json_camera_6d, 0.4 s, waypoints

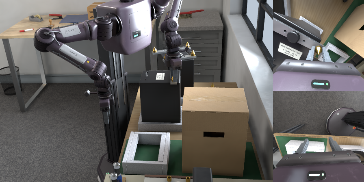R -151 137 1747, 7 89 45, -1 -45 89, 70. L 197 -67 1791, 6 89 45, 31 41 -86, 25. Base. Camera 1790, -7 -89 -45
{"right": {"position": [-0.151, 0.137, 1.747], "rotation": [-0.997, 0.069, 0.023, -0.011, -0.454, 0.891], "gripper": 0.070}, "left": {"position": [0.197, -0.067, 1.791], "rotation": [0.949, -0.191, 0.250, 0.309, 0.414, -0.856], "gripper": 0.025}, "base": [0.000, 0.000, 0.000]}

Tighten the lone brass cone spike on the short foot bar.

{"right": {"position": [-0.151, 0.136, 1.747], "rotation": [-0.998, 0.068, 0.018, -0.015, -0.453, 0.891], "gripper": 0.070}, "left": {"position": [0.198, -0.068, 1.791], "rotation": [0.837, 0.202, -0.509, -0.544, 0.406, -0.734], "gripper": 0.017}, "base": [0.000, 0.000, 0.000]}
